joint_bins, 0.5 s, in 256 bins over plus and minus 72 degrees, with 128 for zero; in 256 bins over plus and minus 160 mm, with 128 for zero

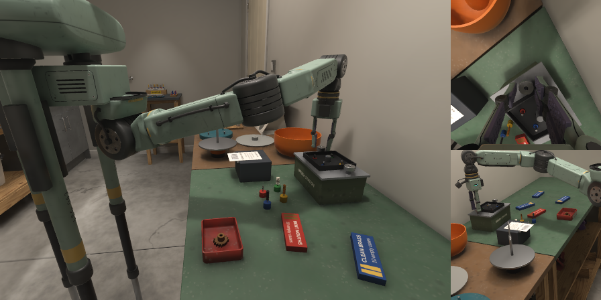R joints 27 105 -86 70 -77 99 -11, 829 93 129, 0 0 -100, 81 -58 0, 34. Torso joints 616. Base. Camera 431 -610 382, 9 93 -35, 99 -10 -2

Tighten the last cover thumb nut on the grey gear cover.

128 128 128 128 128 128 128 39 128 128 128 128
